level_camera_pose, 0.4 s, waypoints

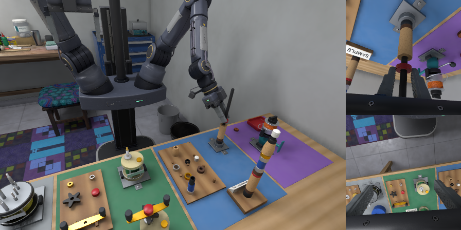R -290 142 622, 0 100 0, 93 0 36, 110. L 239 424 632, 54 77 -35, 55 0 84, 27. Base. Camera 583, 3 56 83, 100 -6 0
R427535405500600500593500536110 L560606408554577465555500584027 B500500500

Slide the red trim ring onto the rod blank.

R428535405500600500593500536110 L560611408554577465555500584041
